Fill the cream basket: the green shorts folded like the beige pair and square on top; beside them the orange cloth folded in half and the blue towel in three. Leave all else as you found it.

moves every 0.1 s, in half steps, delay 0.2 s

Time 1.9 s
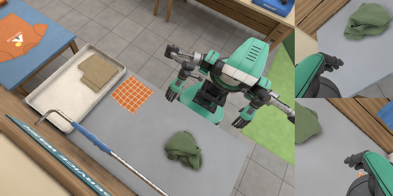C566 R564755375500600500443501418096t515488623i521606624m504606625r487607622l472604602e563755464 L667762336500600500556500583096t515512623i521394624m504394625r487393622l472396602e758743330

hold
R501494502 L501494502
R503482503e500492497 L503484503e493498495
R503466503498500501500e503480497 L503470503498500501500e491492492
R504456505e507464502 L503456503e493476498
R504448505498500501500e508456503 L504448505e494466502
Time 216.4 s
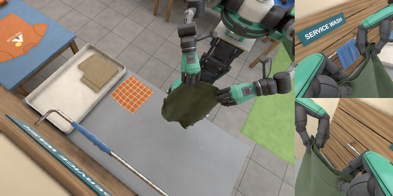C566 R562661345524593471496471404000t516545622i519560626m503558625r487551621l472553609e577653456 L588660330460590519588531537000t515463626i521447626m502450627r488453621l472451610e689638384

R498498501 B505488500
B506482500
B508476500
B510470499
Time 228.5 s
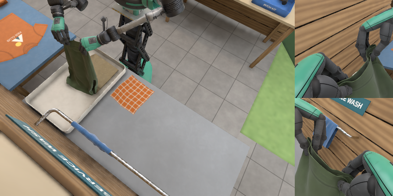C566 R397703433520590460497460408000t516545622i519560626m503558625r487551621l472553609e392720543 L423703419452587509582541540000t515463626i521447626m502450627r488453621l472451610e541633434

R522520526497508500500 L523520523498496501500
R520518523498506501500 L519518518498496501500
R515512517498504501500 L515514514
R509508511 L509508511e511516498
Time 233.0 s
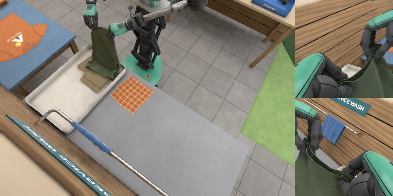C566 R430709470514589456485458411000t516545622i519560626m503558625r487551621l472553609e428725582 L455709454450586508581544539000t515463626i521447626m502450627r488453621l472451610e574639455

Le513526494
L502500499e517534493
Le517534493
Le516536494
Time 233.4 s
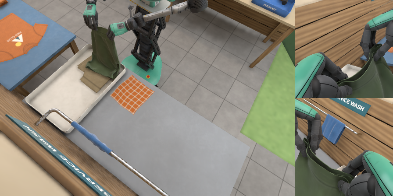C566 R430709470514589456485458411000t516545622i519560626m503558625r487551621l472553609e428726582 L455709454450586508581544539000t515463626i521447626m502450627r488453621l472451610e575642455

Le514534495
Le514538495
L502498499e516540497
R500498500 Le519540497
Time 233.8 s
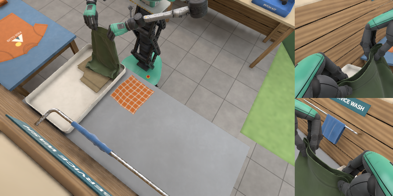C566 R430709470514589456485458411000t516545622i519560626m503558625r487551621l472553609e428726582 L455709454450586508581544539000t515463626i521447626m502450627r488453621l472451610e578649453

Le514542498
Le510540499
L503502500499500498500e513542499
Le510544499
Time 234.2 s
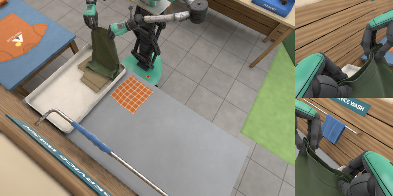C566 R430709470514589456485458411000t516545622i519560626m503558625r487551621l472553609e428725582 L455709454449586508581544539000t515463626i521447626m502450627r488453621l472451610e581657453

Le508540503
Le505546503
Le504546505
L502496499e502542506
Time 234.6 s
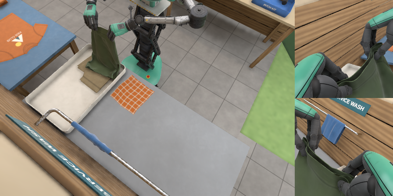C566 R430710470514589456485458410000t516545622i519560626m503558625r487551621l472553609e428726581 L455710454450586508581544539000t516463626i521447626m502450627r488453621l472451610e584669453

Le505540506
Le502540506
Le501542507
L500500500e498548510
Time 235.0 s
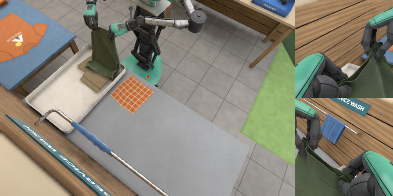C566 R430709470514589456485458410000t516545622i519560626m503558625r487551621l472553609e428725582 L455709454450586508581544539000t516463626i521447626m502450627r488453621l472451610e584675454

Le498550513
Le496552514
Le492554515
R500496500 L500498500499500498500e492546512
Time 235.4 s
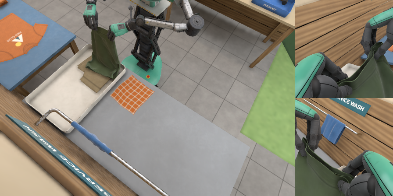C566 R430709470514589456485458411000t516545622i519560626m503558625r487551621l472553609e428725581 L455709454449586508581544539000t516463626i521447626m502450627r488453621l472451610e584685456

R497488500 L499490498e494522505
R495478497 L496478495500500500500
R493468492 L493466492
R491456489 L491456489500502500500
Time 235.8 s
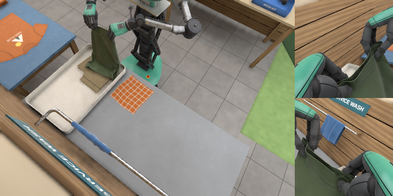C566 R430708469514589456485458411000t516545622i519560626m503558625r487551621l472553609e428725581 L455708454450586508581544539000t516463626i521447626m502450627r488453621l472451610e583693458

R488446486503498500500 L488448486502504499500
R484440485 L485440483503504500500
R483436483 L484436482501504502500
R481434482501498502500 L483436480500504500500
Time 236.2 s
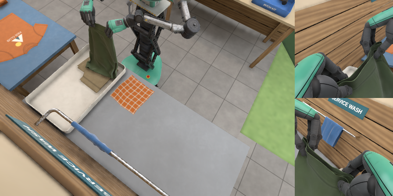C566 R427697466515589457486459410000t516545622i519560626m503558625r487551621l472553609e423720572 L452697451450586510582543538000t516463626i521447626m502450627r488453621l472451610e578690455

R482434479 L483436480502504499500
R482438479503498500500 L482440479503504500500
R482446479 L482446479501504502500
R482454479501498502500 L483454478500504500500
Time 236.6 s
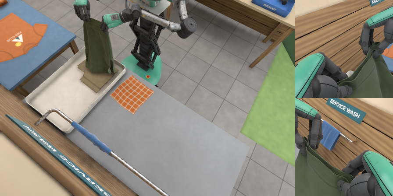C566 R424685463515590458487460409000t516545622i519560626m503558625r487551621l472553609e420713565 L448686447451586512583542536000t516463626i521447626m502450627r488453621l472451610e573687453

R482466479501498502500 L483466478502504499500
R482476479 L482476479
R482484479502498499500 L482486479501502502500
R479488476503498500500 L480490475501502502500
